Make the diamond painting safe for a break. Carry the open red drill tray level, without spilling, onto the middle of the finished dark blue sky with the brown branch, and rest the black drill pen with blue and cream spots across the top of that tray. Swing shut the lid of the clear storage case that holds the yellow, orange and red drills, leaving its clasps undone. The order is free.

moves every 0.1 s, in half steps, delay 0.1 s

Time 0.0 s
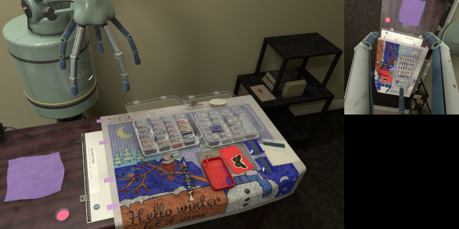C542 R462605405500600500543500590182t500400692i595469692m559581692r441581692l405469692e430509442

hold
R503504505498504500500t500504501i495502502m497496502r503496502l505502502
R510508514496508499500t500515504i479507506m487482506r513482506l521507506
R515514522494512499500t500504500i496501500m498497500r502497500l504501500
R520520529490514498500t500500499m501501498r499501498
R523526536488520496500t500496497i507498496m504506496r496506496l493498496
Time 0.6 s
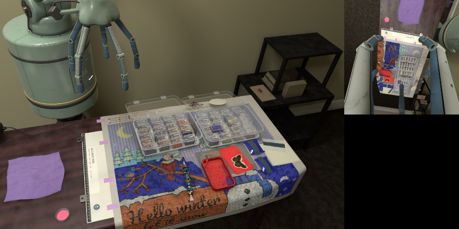C542 R464607408500600496549503587167t500408693i584473695m552572695r448572695l416473695e431509445

R528530545487524494500t500501499i500500498m500500498r500500498l500500498
R533536552484528496500t500505499i497501499m498498499r502498499l503501499
R535542562483530495500t500505501i497501501m498498501r502498501l503501501
R536546566483532493500t500516502i482506504m489485504r511485504l518506504
R536550568483532491500t500501500i498501500m499498500r501498500l502501500
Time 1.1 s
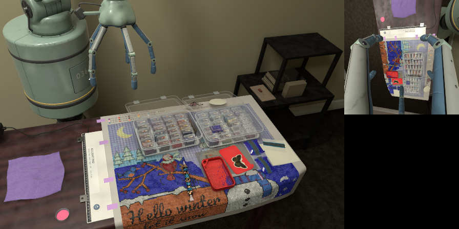C542 R473617421501598481568513572167t500411692i585472692m553573692r447573692l415472692e439508461

R536556572483532491500t500499499i500500498m500500498r500500498l500500498
R535558576481532491500t500496498i504499497m502503497r498503497l496499497
R533558578481532489500t500502500i499500499l502501499
R530562579484532487500t500505500i496501500m497496500r503496500l505501500
R528564579484532485500t500506500i495502500m497496500r503496500l505502500
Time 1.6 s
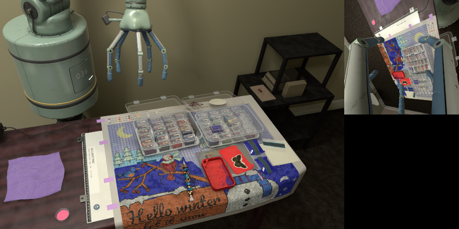C542 R482631439500593464587517545156t500415692i580474691m549568691r451568691l421474691e455518490

R524566583484532483500t500504500m497496500r503496500
R518568584484530483500t500502500i495502500m497496500r503496500l505502500
R512570583485528481500t500502500i496501500m497497500r503497500
R508568582485526479500i495502500m497496500r503496500l505502500
R500570579485526478500t500503500i496501500
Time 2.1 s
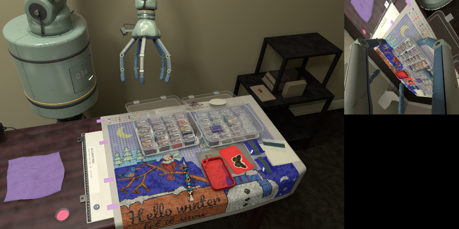C542 R487649460502586449598508517142t500422692i573476691m545562691r455562691l428477691e462540523

R496570576486524476500t500503500i495502500m497496500r503496500l505502500
R491572573486524476500t500504500
R485570569486524474500t500504500i495502500m497496500r503496500l505502500e457590580
R480568566486522474500t500504500m497496500r503496500e460578565
R477564559486522472500t500504500i495502500m497496500r503496500l505502500e471572554
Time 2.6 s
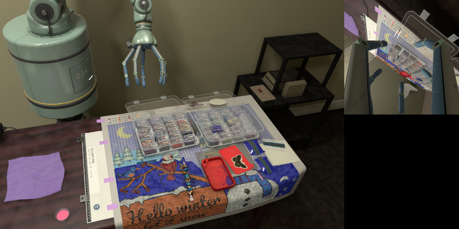C542 R485668478509575435599485497129t500427692i566479691m541556691r459556691l434479691e452568552

R476564553484520471500t500504500m497496500r503496500e479562547
R474564549486518470500t500504500i495502500m497496500r503496500l505502500e490560541
R476560541486518470500t500504500e498562528
R475558531484518469500t500504500i497501500m498498500r502498500l503501500e507564517
R476556523484516469500t500504500e521568509
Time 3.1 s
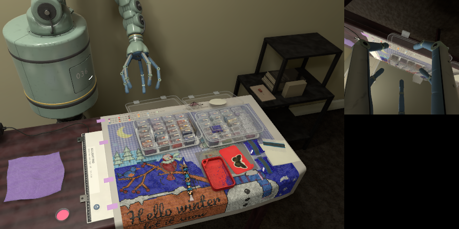C542 R478683490516561422590458486116t500433692i560481691m537551691r463551691l440481691e445587564

R481552517486514470500t500504500e531568499
R486546514488512472500t500506500i490503500m494492500r506492500l510503500e536568491
R489540508488512474500t500515499i478507498m486481498r514481498l522507498e538568492
R491534503489510478500t500503500i496501500m498497500r502497500l504501500e535564499
R494526499491506480500t500496500i509497500m505508500r495507500l491497500e524556504
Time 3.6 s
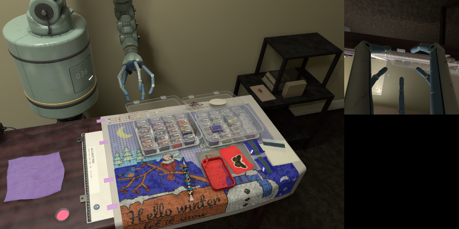C542 R474694494520545413574435484086t500446691i545486690m527538690r473538690l456486690e452605564

R495520495492504485500l485495501e514546502
R498514498495504491500e510528502
R500506498499502496500i502499500m501502500r498502500
hold
R500500500
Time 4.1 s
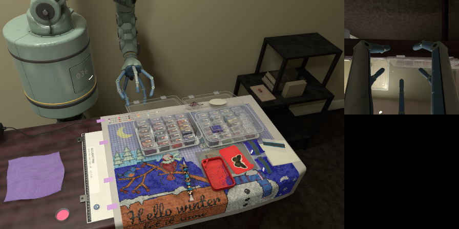C542 R473698493521538410567427485109t500439691i558481691m536549691r464549691l442481691e457615565

hold
R500500500
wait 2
R500500498
R506500485
R513500470
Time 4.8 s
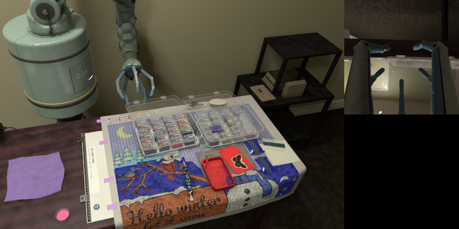C542 R473698492521539410567428485110t500439691i558481691m536549691r464549691l442481691e456615564

R515502458
R515502456
R514500460
R513498468
R507492483
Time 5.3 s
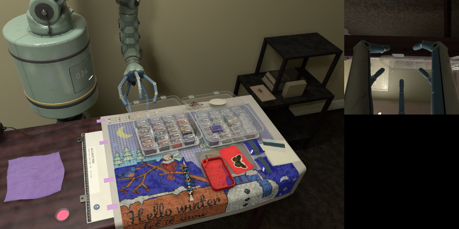C542 R477698482521538410567428485110t500439691i558481691m536549691r464549691l442481691e461616559

R503484494502500502500
R499472504509498507500
R499460506518498515500
R505440507523498520500
R510424503525500522500
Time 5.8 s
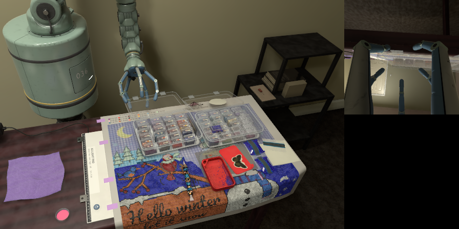C542 R478691481519548414572434480110t500438691i558481691m536549691r464549691l442481691e458606562

R511414496525498524500
R510410487526496526500
R514410474526496526500
R518414462527496522500
R520420446524494518500e540366371
